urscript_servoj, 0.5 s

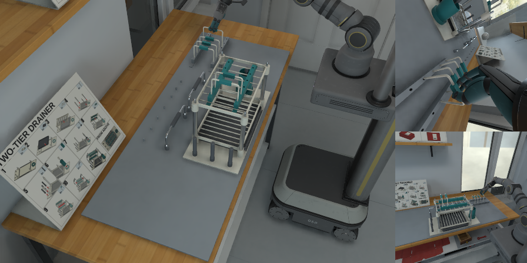R joints 13 62 0 42 42 72 -122, 655 -20 124, 34 -1 -94, 0 100 -1, 8, tips 13 29 104, 20 49 105, 5 49 105. Torso joints 577. Base. Camera 159 1435 1141, 25 -63 -74, -93 -36 0
servoj([0.2278, 1.0873, 0.0036, 0.7329, 0.7412, 1.2495, -2.1354])
rq_move(231)
set_thumb([0.013, 0.029, 0.104])
set_index([0.020, 0.049, 0.105])
set_middle([0.005, 0.049, 0.105])
set_torso([0.577])
set_base([0.000, 0.000, 0.0000])

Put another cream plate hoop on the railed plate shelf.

servoj([0.1932, 0.6558, -0.0368, 1.1322, 0.7595, 1.2756, -2.1127])
rq_move(255)
set_thumb([0.014, 0.040, 0.101])
set_index([0.019, 0.043, 0.103])
set_middle([0.005, 0.043, 0.103])
